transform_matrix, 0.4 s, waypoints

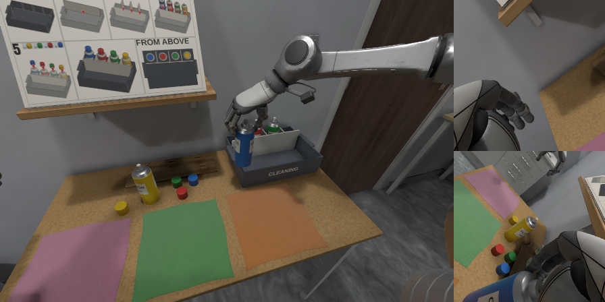R 582 -199 254, 26 -2 -96, 7 100 0, 49, tips 13 18 134, 26 84 135, 6 82 136, -12 76 132. L 488 397 249, -3 14 -99, -99 -15 1, 69, tips 12 -8 134, 25 -93 135, 6 -93 135, -11 -94 131. Base. Head -15 38. Camera 138 -22 547, 76 -20 -62, -26 -97 0
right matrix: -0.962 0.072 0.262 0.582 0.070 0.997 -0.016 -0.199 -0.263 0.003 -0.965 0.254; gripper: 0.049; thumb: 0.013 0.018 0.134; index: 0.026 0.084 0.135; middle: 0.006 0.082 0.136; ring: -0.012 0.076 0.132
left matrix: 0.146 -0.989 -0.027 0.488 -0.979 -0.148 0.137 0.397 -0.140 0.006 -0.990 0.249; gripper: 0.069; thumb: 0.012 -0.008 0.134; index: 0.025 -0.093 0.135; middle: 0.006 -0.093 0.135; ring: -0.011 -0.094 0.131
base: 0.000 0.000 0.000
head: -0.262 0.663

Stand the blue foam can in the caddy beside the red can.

right matrix: -0.947 0.193 0.258 0.726 0.186 0.981 -0.050 -0.239 -0.262 0.000 -0.965 0.254; gripper: 0.034; thumb: 0.015 0.056 0.123; index: 0.023 0.059 0.129; middle: 0.007 0.069 0.131
left matrix: 0.146 -0.989 -0.027 0.488 -0.980 -0.148 0.136 0.397 -0.139 0.007 -0.990 0.249
